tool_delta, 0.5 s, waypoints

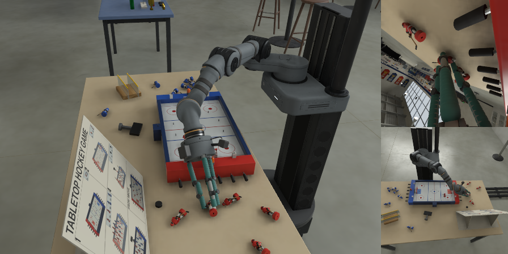R 73 714 666, 24 67 -70, -21 74 64, 35. Base. Camera 739, 1 55 83, 100 -1 0

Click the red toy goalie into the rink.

R500500502500500500489 B500500500
